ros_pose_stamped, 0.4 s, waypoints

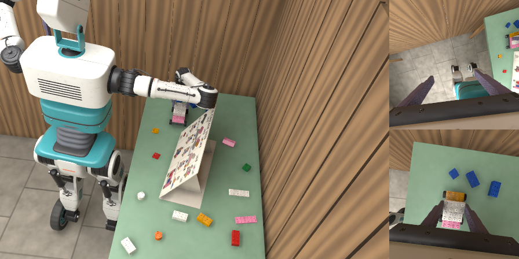R 382 -405 825, 20 2 -98, 10 -100 0, 63. L 272 138 1195, 0 0 -100, 0 -100 0, 128. Base. Camera -1019 -597 2182, 68 5 -74, 18 -98 11
right_pose: {position: {x: 0.3819, y: -0.4054, z: 0.8247}, orientation: {x: -0.994, y: -0.048, z: -0.103, w: 0.004}}
right_gripper: {position: 0.0626}
left_pose: {position: {x: 0.2722, y: 0.1377, z: 1.1951}, orientation: {x: 1.000, y: 0.001, z: 0.000, w: 0.001}}
left_gripper: {position: 0.1280}
base: {forward: 0.0000, left: 0.0000, turn_left: 0.000}

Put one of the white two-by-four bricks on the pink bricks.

right_pose: {position: {x: 0.3801, y: -0.4053, z: 0.8108}, orientation: {x: -0.993, y: -0.049, z: -0.103, w: 0.004}}
right_gripper: {position: 0.0526}
left_pose: {position: {x: 0.2718, y: 0.1380, z: 1.1950}, orientation: {x: 1.000, y: 0.000, z: 0.000, w: 0.001}}
